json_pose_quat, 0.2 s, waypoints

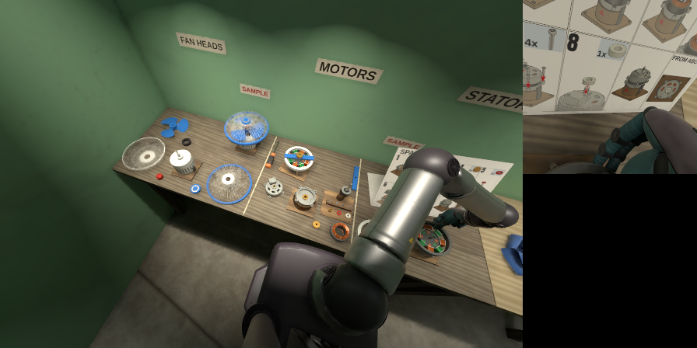R 470 -434 85, -29 16 -94, 82 -46 -34, 4, tips 14 34 125, 26 51 125, 7 54 126, -10 43 56, -22 42 51. Base. Camera 7 174 874, 49 17 -85, 33 -94 0
{"arm": {"position": [0.470, -0.434, 0.085], "rotation": [0.147, -0.849, -0.500, 0.086], "gripper": 0.004, "thumb": [0.014, 0.034, 0.125], "index": [0.026, 0.051, 0.125], "middle": [0.007, 0.054, 0.126], "ring": [-0.010, 0.043, 0.056], "little": [-0.022, 0.042, 0.051]}, "base": [0.000, 0.000, 0.000]}

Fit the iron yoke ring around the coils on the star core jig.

{"arm": {"position": [0.471, -0.434, 0.083], "rotation": [0.152, -0.848, -0.499, 0.090], "gripper": 0.000, "thumb": [0.020, 0.075, 0.104], "index": [0.019, 0.033, 0.116], "middle": [0.004, 0.036, 0.115]}}
